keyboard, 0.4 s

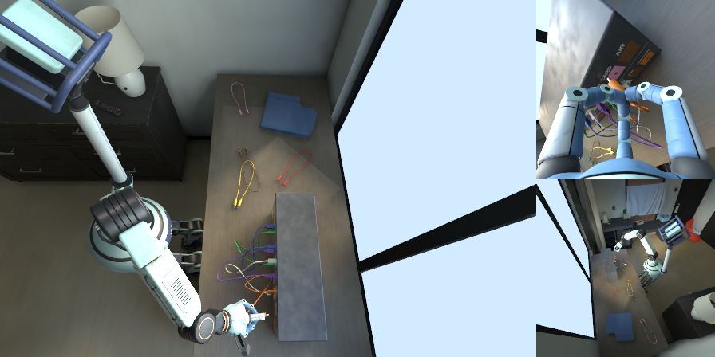R 10 983 -25, 63 78 7, -77 63 -7, 1, tips 0 -8 130, 9 2 134, -9 2 133. Base. Camera 1208, 4 89 45, 100 -5 0

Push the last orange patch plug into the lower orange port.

> d3 f84 s28 e5 x1
